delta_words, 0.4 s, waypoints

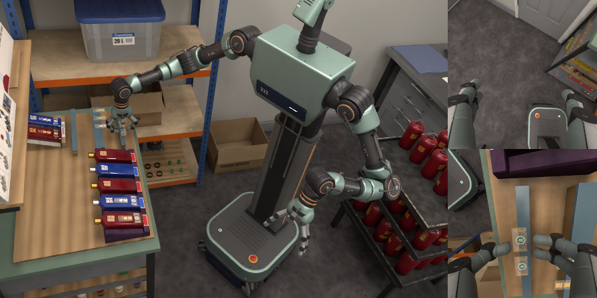R -293 1275 1321, -3 100 -1, -96 -3 -29, 31, tips 0 -24 129, 12 23 130, -12 23 130. L 349 1119 725, -30 90 -32, -73 0 68, 126, tips 0 75 145, 12 -74 147, -12 -74 147. Base. Camera 1331, 9 71 70, 99 -13 0

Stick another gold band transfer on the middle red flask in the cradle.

R right 1 down 13 near 1 tipaway 0 open 1t500500500i500500500m500500500 L right 0 B500500500
